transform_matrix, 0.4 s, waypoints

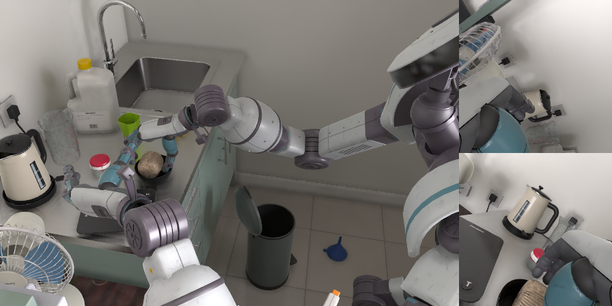R 813 -146 835, 29 4 -96, 95 13 29, 71, tips 22 11 153, 30 102 155, 6 103 155. L 798 107 1040, 34 -94 0, -87 -32 39, 119, tips 21 13 152, 30 -130 154, 6 -130 154. Camera 392 726 1599, 17 -77 -61, -98 -21 0
right matrix: -0.136 0.947 0.292 0.813 0.991 0.130 0.041 -0.146 0.001 0.295 -0.956 0.835; gripper: 0.071; thumb: 0.022 0.011 0.153; index: 0.030 0.102 0.155; middle: 0.006 0.103 0.155
left matrix: 0.364 -0.866 0.342 0.798 0.128 -0.317 -0.940 0.107 0.923 0.386 -0.004 1.040; gripper: 0.119; thumb: 0.021 0.013 0.152; index: 0.030 -0.130 0.154; middle: 0.006 -0.130 0.154

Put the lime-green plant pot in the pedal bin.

right matrix: -0.050 0.960 0.275 0.821 0.999 0.046 0.021 -0.158 0.007 0.275 -0.961 0.938; gripper: 0.075; thumb: 0.022 0.010 0.153; index: 0.030 0.105 0.155; middle: 0.006 0.105 0.155
left matrix: 0.364 -0.866 0.342 0.798 0.128 -0.317 -0.940 0.106 0.923 0.385 -0.004 1.040
